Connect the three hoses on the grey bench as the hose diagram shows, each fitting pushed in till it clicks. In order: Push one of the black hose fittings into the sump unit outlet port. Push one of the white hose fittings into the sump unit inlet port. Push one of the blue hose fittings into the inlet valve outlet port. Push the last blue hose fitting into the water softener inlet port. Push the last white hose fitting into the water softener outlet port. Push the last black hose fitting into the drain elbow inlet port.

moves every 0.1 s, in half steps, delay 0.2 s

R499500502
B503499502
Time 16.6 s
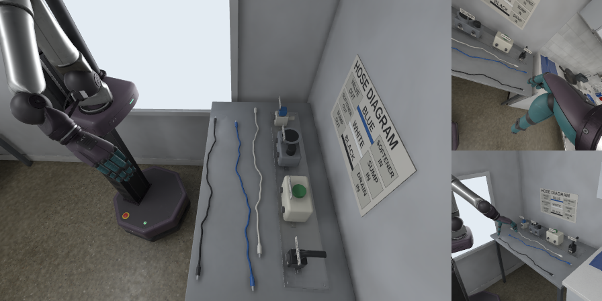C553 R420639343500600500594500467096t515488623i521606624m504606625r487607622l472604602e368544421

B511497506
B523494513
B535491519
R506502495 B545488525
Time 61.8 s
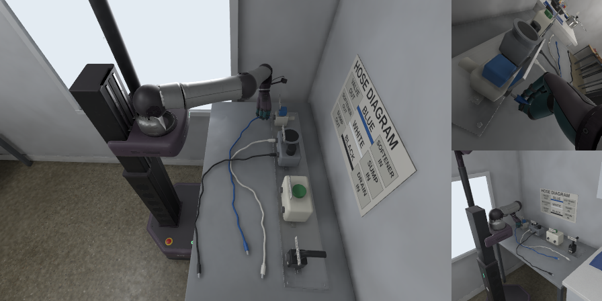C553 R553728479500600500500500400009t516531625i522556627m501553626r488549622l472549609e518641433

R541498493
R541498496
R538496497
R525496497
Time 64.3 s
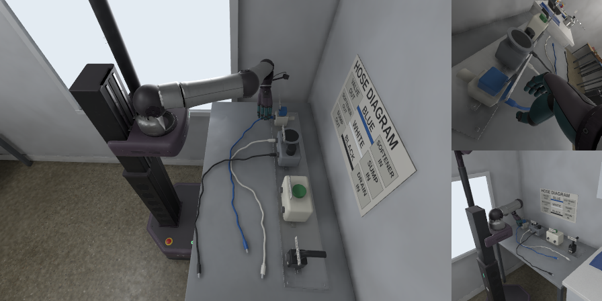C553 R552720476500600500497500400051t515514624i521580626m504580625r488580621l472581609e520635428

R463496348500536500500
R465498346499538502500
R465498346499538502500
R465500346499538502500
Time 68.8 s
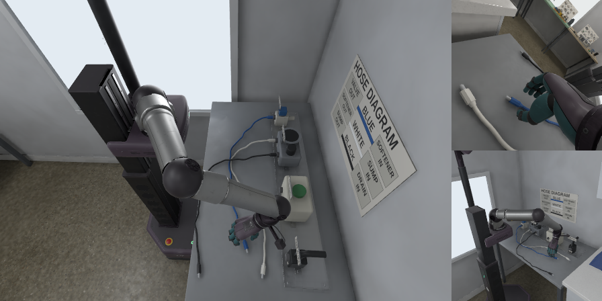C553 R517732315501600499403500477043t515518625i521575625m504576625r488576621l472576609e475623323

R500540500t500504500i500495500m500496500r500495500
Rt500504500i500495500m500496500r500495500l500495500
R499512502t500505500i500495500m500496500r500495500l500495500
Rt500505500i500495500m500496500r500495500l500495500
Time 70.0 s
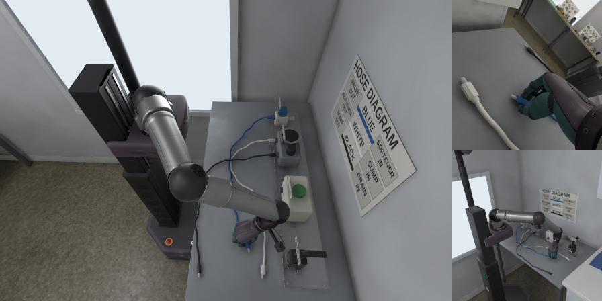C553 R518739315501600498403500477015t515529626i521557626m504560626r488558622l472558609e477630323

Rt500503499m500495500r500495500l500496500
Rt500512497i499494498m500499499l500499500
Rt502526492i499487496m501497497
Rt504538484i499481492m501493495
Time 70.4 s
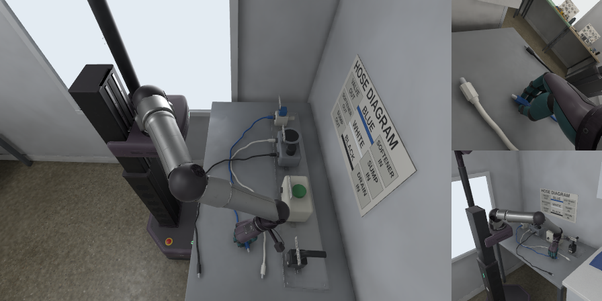C553 R517739315500600498403500477013t515528625i521557625m504555626r488552622l472552609e477630323

Rt504540482i499479491
Rm500491496r501494497
Rl500499500
Rt505539482i501477491
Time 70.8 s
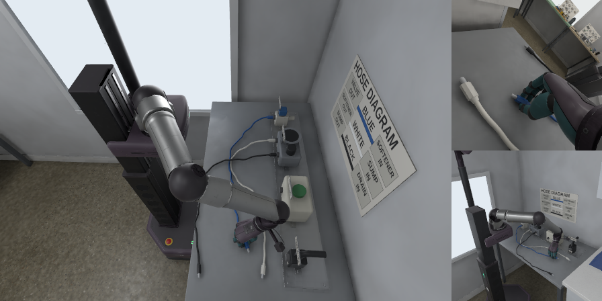C553 R518739315500600498403500477010t515532625i520557626m504556625r487553622l472553609e478630324

Ri503476490m501491496l500498500
hold
hold
hold
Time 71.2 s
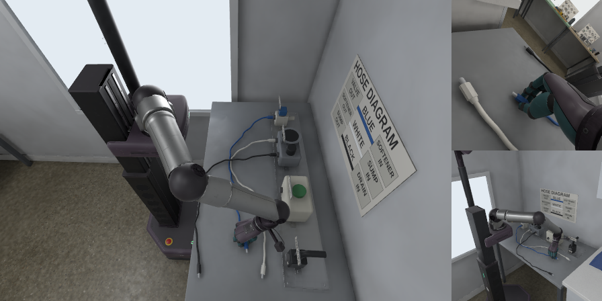C553 R517739315500600498403500477009t517533625i521558627m503555625r488550621l472551609e478630324

R498492503500498500500t503539481i499474489m501490495l500499500
R498478506500496500500
R501460518500486500500
R504448534500476500500
R505456552500464500500
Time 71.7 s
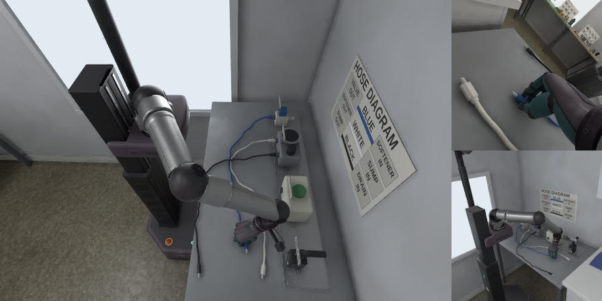C553 R517739315500600498403499476009t517533625i521559627m503555625r488550621l472550609e478630324

R507468563500456500500
R509480570500452500500
R511486571500450500500
R511488571500450500500
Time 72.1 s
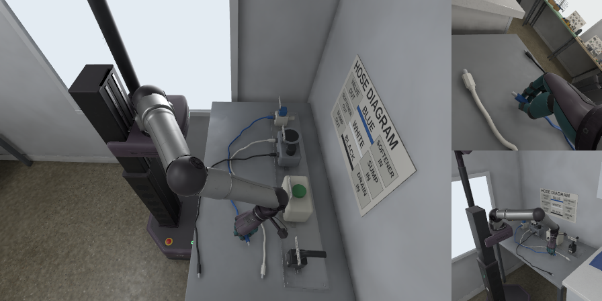C553 R518732321500600498408499461009t517533625i521559627m503555625r488550621l472550609e478622324

R509490570500448500500e521478516
R509490570500448500500
R509490570501448498500
R511490571500450500500
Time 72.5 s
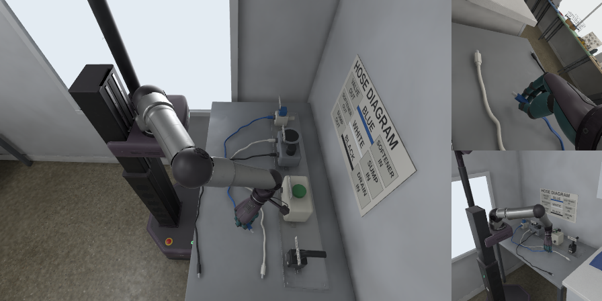C553 R520730332501600498422499438009t517533625i521559627m503555625r488550621l472550609e482618327

R511490571500450500500
R509490573500450500500
R511490571501450498500
R511490571501450498500e529490525
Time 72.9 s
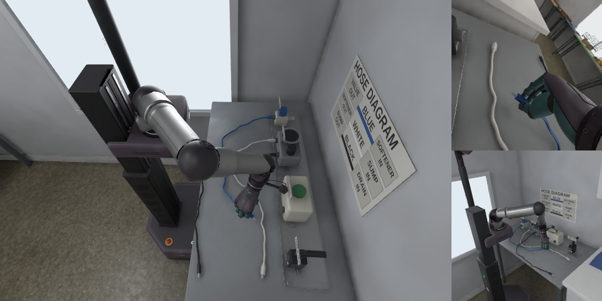C553 R522729343501600498442499419009t517533625i521559627m503555625r488550621l472550609e486615330

R512492570500450500500e530494526
R516496571500448500500e534498529
R523500571500448500500e537500531
R530504569501452498500
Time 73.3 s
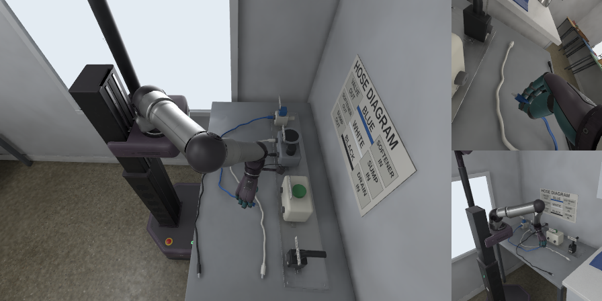C553 R524727354502600499466500406009t517533625i521559627m503555625r488550621l472550609e491613334

R535510565501456498500
R532510553501466498500
R526510538500476500500
R517506521
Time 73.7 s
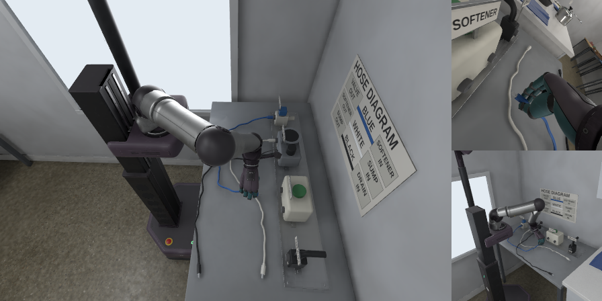C553 R528728364502600500492500400009t517533625i521559627m503555625r488550621l472550609e497613339

hold
hold
hold
hold
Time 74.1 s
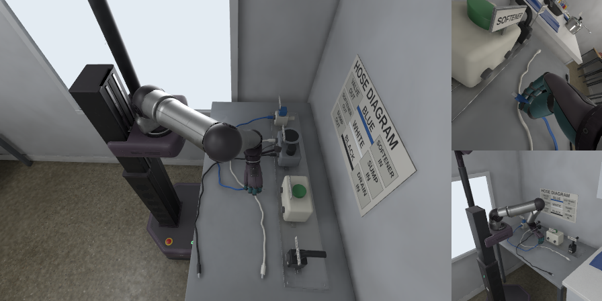C553 R532729369502600500503500400009t517533625i521559627m503555625r488550621l472550609e500614343

hold
hold
R498498499
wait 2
R515498497498498499500
R535498497
R559496495500496497500
R572496495500496497500e513506513
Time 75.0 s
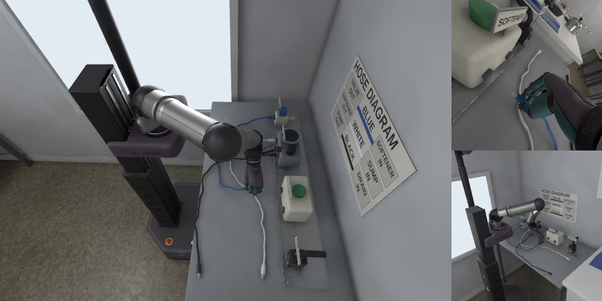C553 R533729369503600500503500400009t517533625i521559627m503555625r488550621l472550609e500614343

R568496494e509508507
R555496494
R542496497
R537498498
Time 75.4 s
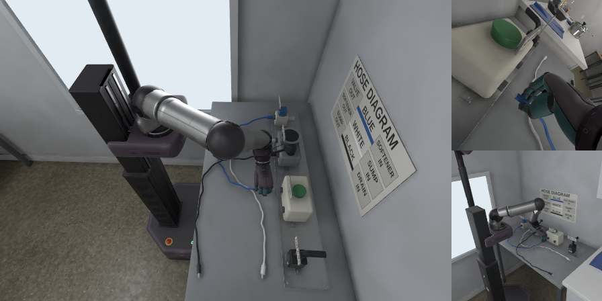C553 R544729368503600500505500400009t517533625i521559627m503555625r488550621l472550609e502615345

R536498500
R537498498
R540496501
R539498505
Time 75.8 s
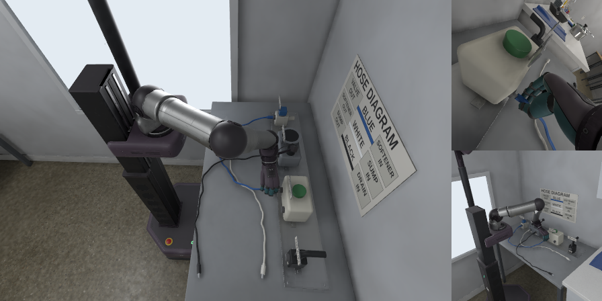C553 R549729368503600500505499400009t517533625i521558627m503555625r488550621l472550609e504616346

R536496505
R529496505
R516498502501498496500
R504498501
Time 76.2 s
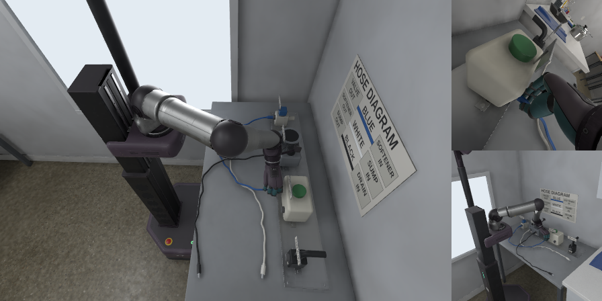C553 R552729368502600499505499400009t515533625i520559627m502556625r488551621l472550609e505617348

R496498499
R488498499
R487498500
hold
